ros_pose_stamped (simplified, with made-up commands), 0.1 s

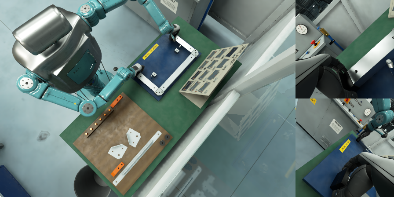R 402 200 42, 3 0 -100, 15 99 0, 55, tips 16 11 125, 21 81 126, 4 82 125. L 463 596 41, 0 0 -100, -14 -99 0, 55, tips 15 -11 125, 21 -82 126, 4 -81 126. Base. Camera 714 -141 1201, -12 19 -97, 84 55 0
right_pose: {position: {x: 0.4015, y: 0.2002, z: 0.0418}, orientation: {x: 0.076, y: 0.997, z: 0.001, w: 0.016}}
right_gripper: {position: 0.0551}
right_thumb: {thumb_x: 0.0156, thumb_y: 0.0113, thumb_z: 0.1246}
right_index: {index_x: 0.0214, index_y: 0.0812, index_z: 0.1255}
right_middle: {middle_x: 0.0039, middle_y: 0.0818, middle_z: 0.1255}
left_pose: {position: {x: 0.4630, y: 0.5956, z: 0.0414}, orientation: {x: 0.998, y: -0.069, z: 0.002, w: 0.000}}
left_gripper: {position: 0.0550}
left_thumb: {thumb_x: 0.0150, thumb_y: -0.0114, thumb_z: 0.1245}
left_index: {index_x: 0.0211, index_y: -0.0816, index_z: 0.1256}
left_middle: {middle_x: 0.0039, middle_y: -0.0813, middle_z: 0.1257}
base: {forward: 0.0000, left: 0.0000, turn_left: 0.000}

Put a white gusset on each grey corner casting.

right_pose: {position: {x: 0.4015, y: 0.2002, z: 0.0618}, orientation: {x: 0.076, y: 0.997, z: 0.001, w: 0.016}}
right_gripper: {position: 0.0548}
right_thumb: {thumb_x: 0.0147, thumb_y: 0.0121, thumb_z: 0.1246}
right_index: {index_x: 0.0214, index_y: 0.0814, index_z: 0.1255}
right_middle: {middle_x: 0.0039, middle_y: 0.0822, middle_z: 0.1254}
left_pose: {position: {x: 0.4630, y: 0.5956, z: 0.0624}, orientation: {x: 0.998, y: -0.069, z: 0.002, w: 0.001}}
left_gripper: {position: 0.0546}
left_thumb: {thumb_x: 0.0149, thumb_y: -0.0124, thumb_z: 0.1245}
left_index: {index_x: 0.0211, index_y: -0.0823, index_z: 0.1256}
left_middle: {middle_x: 0.0040, middle_y: -0.0813, middle_z: 0.1257}
base: {forward: 0.0000, left: -0.0001, turn_left: 0.000}
